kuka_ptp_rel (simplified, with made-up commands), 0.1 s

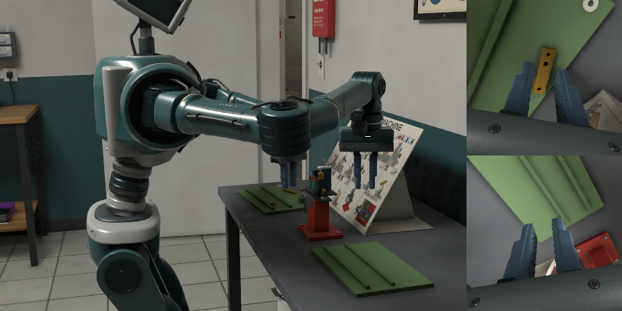R joints 84 56 -77 100 -92 100 -28, 469 -287 1039, 0 -1 -100, -95 32 0, 18. L joints 73 55 -89 99 -101 78 -20, 458 280 888, 0 -1 -100, 90 44 0, 23. Torso joints 440. Base. Camera -25 -1442 1379, 17 96 -22, 98 -18 -3

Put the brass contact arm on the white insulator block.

L: PTP_REL {A1 -0.45, A2 -0.09, A3 -0.13, A4 -0.20, A5 -0.32, A6 -0.47, A7 -0.01}
